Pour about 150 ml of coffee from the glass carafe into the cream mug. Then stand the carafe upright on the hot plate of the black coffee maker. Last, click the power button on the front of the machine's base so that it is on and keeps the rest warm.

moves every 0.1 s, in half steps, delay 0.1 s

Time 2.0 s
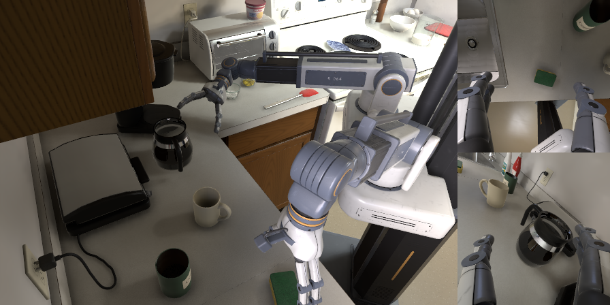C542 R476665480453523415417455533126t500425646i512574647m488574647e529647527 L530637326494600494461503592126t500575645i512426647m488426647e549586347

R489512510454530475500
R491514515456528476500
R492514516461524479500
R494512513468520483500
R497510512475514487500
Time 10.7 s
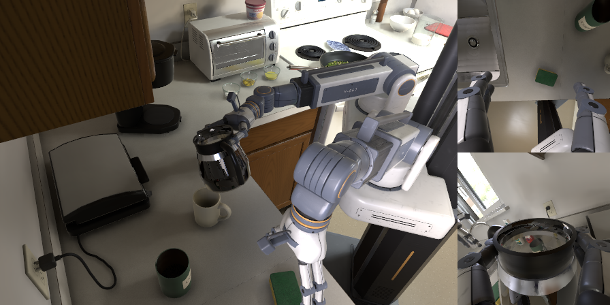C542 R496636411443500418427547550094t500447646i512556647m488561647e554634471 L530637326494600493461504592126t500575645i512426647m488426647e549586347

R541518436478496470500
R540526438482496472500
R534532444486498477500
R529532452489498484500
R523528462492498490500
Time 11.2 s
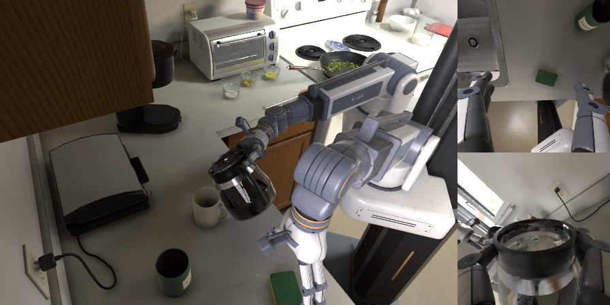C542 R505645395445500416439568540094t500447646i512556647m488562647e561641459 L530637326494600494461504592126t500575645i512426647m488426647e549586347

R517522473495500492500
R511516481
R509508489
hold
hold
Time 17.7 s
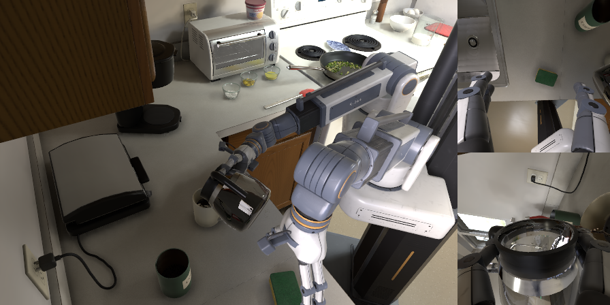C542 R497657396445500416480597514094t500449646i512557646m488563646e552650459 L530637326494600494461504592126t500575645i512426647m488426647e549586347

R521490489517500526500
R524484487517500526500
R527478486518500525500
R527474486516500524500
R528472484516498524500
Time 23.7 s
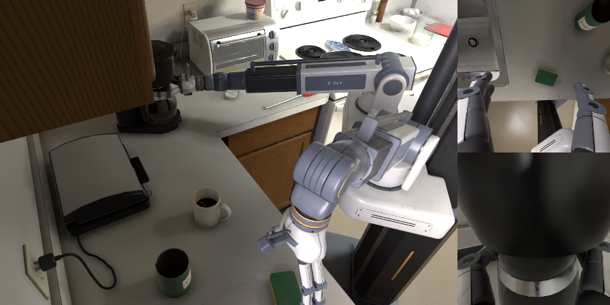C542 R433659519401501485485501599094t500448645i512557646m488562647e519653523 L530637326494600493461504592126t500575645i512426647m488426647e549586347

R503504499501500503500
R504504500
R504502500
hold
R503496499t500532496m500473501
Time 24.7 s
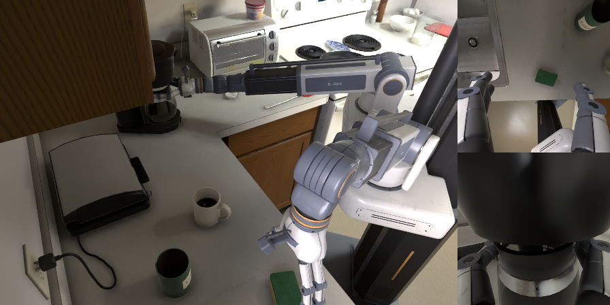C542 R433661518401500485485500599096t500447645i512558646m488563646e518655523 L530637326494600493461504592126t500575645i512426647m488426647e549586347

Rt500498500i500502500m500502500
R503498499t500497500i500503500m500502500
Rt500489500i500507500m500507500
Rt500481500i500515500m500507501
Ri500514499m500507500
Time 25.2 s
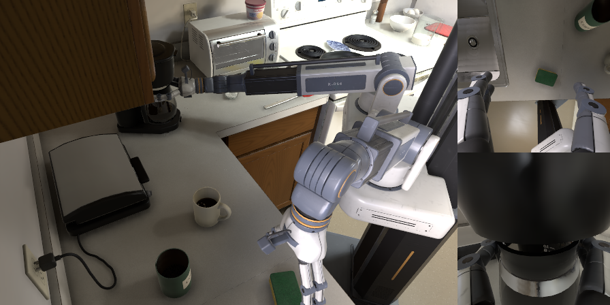C542 R434661518401500485485500599118t500435646i512569646m488572646e518655523 L530637326494600493461504592126t500575645i512426647m488426647e549586347

Ri500506500m500503500
Rt500497500
Ri500498501m500499500
hold
R510498503
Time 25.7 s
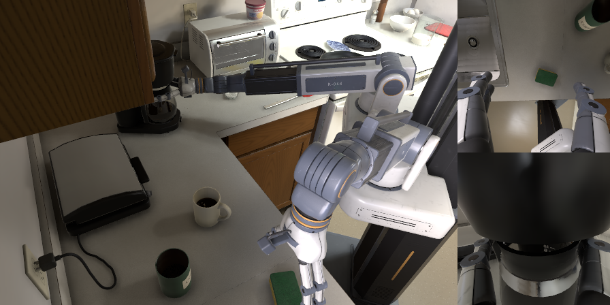C542 R434661518401500485485500599126t500425646i512575646m488574646e518655523 L530637326494600493461504592126t500575645i512426647m488426647e549586347

R523498505
R536498506
R547498507
R555500510
R561504511
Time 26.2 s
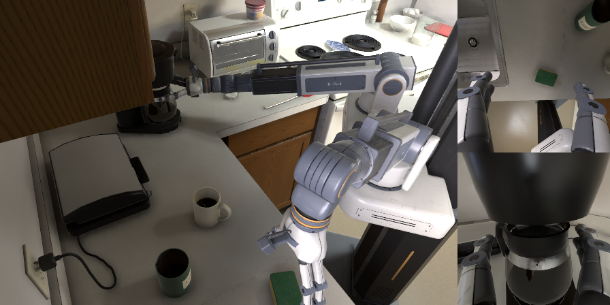C542 R443661520401500485485500599126t500425646i512574647m488574646e528655524 L530637326494600493461504592126t500575645i512426647m488426647e549586347

R569510514
R575516520
R571524522503500495500
R564534525507500485500
R551536524510500480500
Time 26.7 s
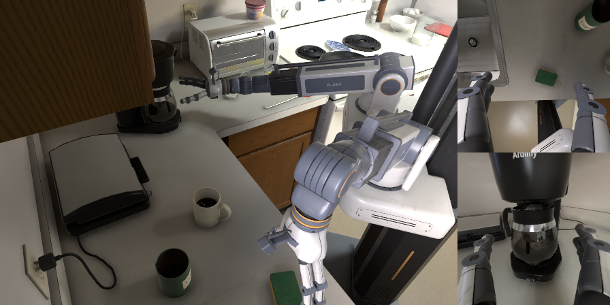C542 R462667525401505485485498599126t500425646i512574647m488574646e546657527 L530637326494600493461504592126t500575645i512426647m488426647e549586347

R538534523511500478500
R525532520511500478500
R516532519511500478500
R512530519511502478500
R510530518511502478500
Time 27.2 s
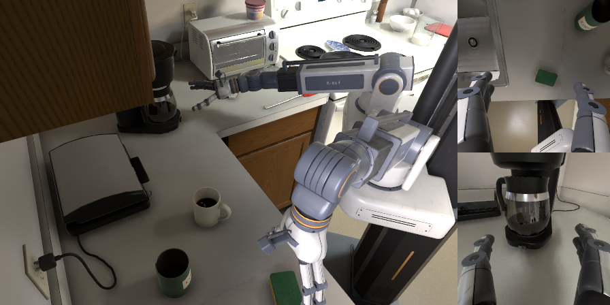C542 R468678531404526487484492598126t500425646i512574647m488574646e550655531 L530637326494600493461504592126t500575645i512426647m488426647e549586347

R506534518511500478500
R500538519512500477500
R490540520511500478500
R481542519509500482500
R477538514505500489500
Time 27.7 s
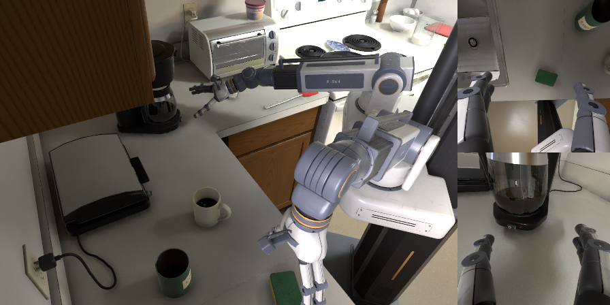C542 R467689536411545490482485597126t500425646i512574647m488574646e544655533 L530637326494600493461504592126t500575645i512426647m488426647e549586347

R477526507503500495500
R484512504
hold
R500498500
hold
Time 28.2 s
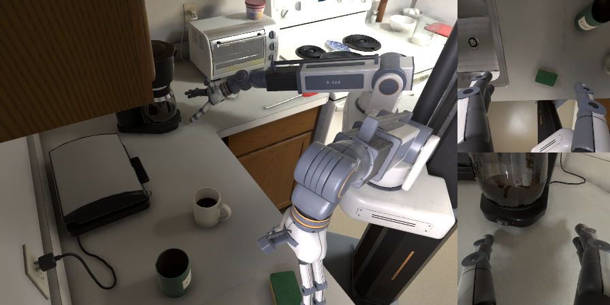C542 R463693537412547491482484597126t500425646i512574647m488574646e540657534 L530637326494600493461504592126t500575645i512426647m488426647e549586347

hold
hold
R491498504
R482498506
R475500506
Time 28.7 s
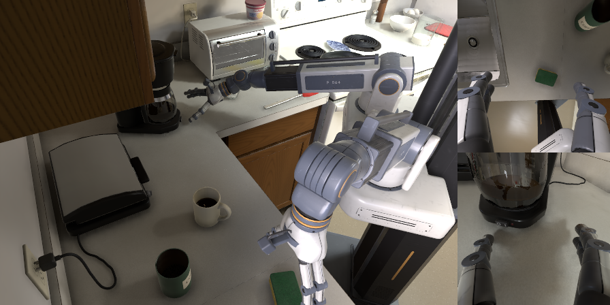C542 R461693537412547491482484597126t500425646i512574647m488574646e538657535 L530637326494600493461504592126t500575645i512426647m488426647e549586347

R475500506
R479498504
R483498501
R486498501
R487498502
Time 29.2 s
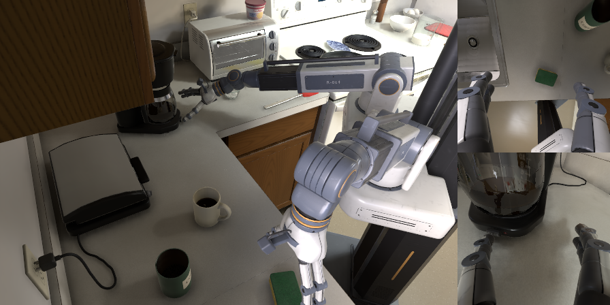C542 R455693538412547491482484597126t500425646i512574647m488574646e532658536 L530637326494600493461504592126t500575645i512426647m488426647e549586347

R489498503
R490498501
hold
hold
R509496501
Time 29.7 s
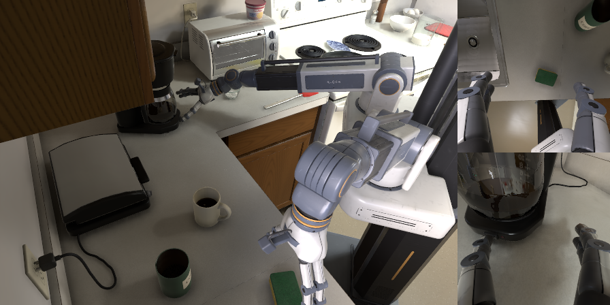C542 R454693538413547490481484597126t500424645i512574647m488574646e530658536 L530637326494600493461504592126t500575645i512426647m488426647e549586347

R525494501t500502501
R542486500
R552476499
R555462498
R548452498
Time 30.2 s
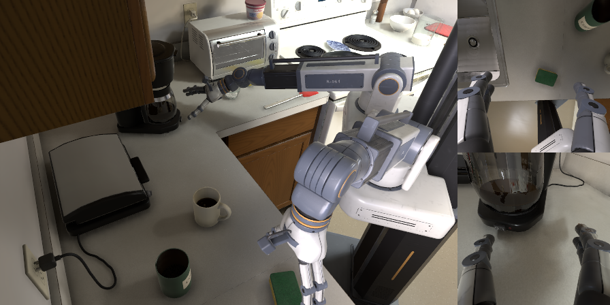C542 R464688538412547491482484597126t500425646i512574647m488574646e541654535 L530637326494600493461504592126t500575645i512426647m488426647e549586347

R537444501t500499500
R525444501
R516454500
R509468501
R504484500
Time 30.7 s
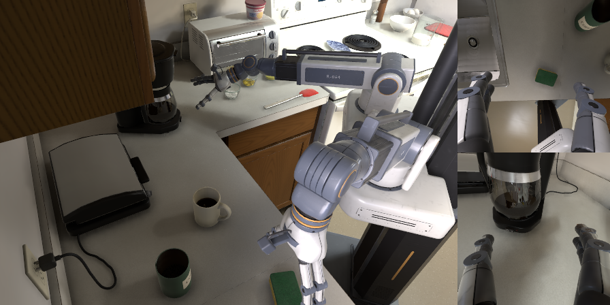C542 R470676538412547491482484597126t500424646i512574647m488574646e548644534 L530637326494600493461504592126t500575645i512426647m488426647e549586347

hold
hold
hold
hold
hold
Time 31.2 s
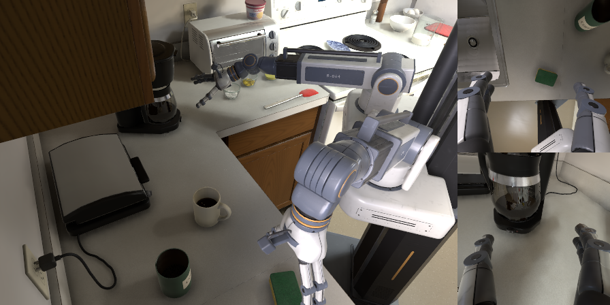C542 R471676538412547491482484597126t500424646i512574647m488574646e548643534 L530637326494600493461504592126t500575645i512426647m488426647e549586347

R501498498
hold
hold
hold
hold
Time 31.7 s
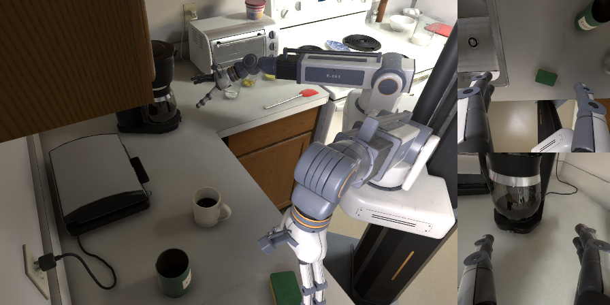C542 R470676537412547491482484597126t500424646i512574647m488574646e548643534 L530637326494600493461504592126t500575645i512426647m488426647e549586347

hold
hold
hold
hold
hold
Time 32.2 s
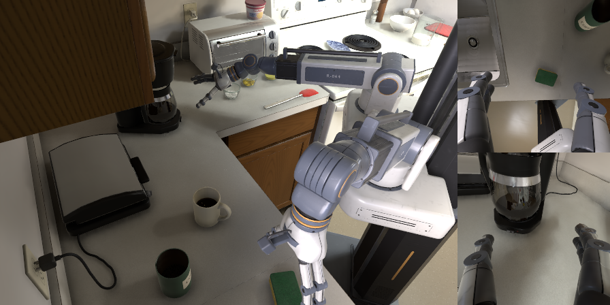C542 R470676537412547491482484597126t500424646i512574647m488574646e548643534 L530637326494600493461504592126t500575645i512426647m488426647e549586347

hold
hold
hold
hold
hold
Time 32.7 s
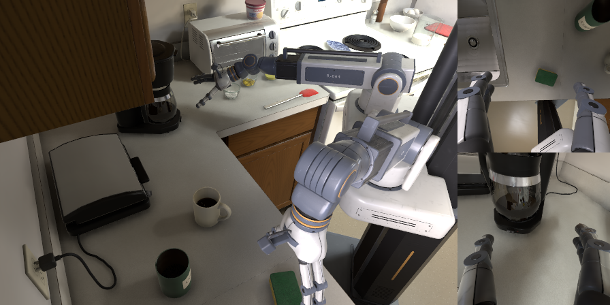C542 R470676537412547491482484597126t500424646i512574647m488574646e548643534 L530637326494600493461504592126t500575645i512426647m488426647e549586347

hold
hold
hold
hold
hold
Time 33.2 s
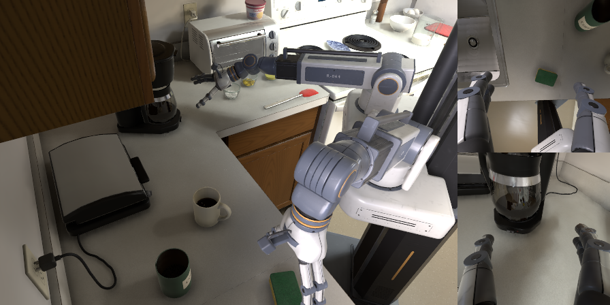C542 R470676537412547491482484597126t500424646i512574647m488574646e548643534 L530637326494600493461504592126t500575645i512426647m488426647e549586347

done
